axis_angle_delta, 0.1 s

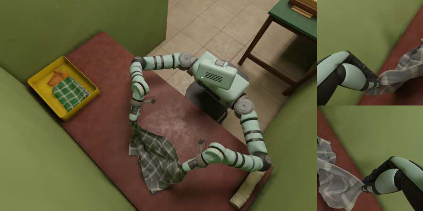R 671 -129 213, 23 10 -97, 88 41 25, 0, tips 11 35 105, 18 40 105, 5 36 104. L 655 209 213, 25 -7 -97, -92 28 -26, 0, tips 12 -31 106, 15 -43 105, 3 -41 105. Base. Camera 806 182 1178, -29 -28 -91, -72 69 1

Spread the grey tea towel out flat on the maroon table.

right position: 0.0 0.0 0.5; rotation: -0.20 -0.98 0.00 0.7; thumb: 0.3 2.0 -0.8; index: -0.2 -1.2 -0.5; middle: 0.0 -0.4 -0.2
left position: -0.1 0.0 0.5; thumb: 0.3 -2.2 -0.9; index: 0.2 1.4 -0.6; middle: 0.1 0.7 -0.3
base: 0.0 0.0 0.0
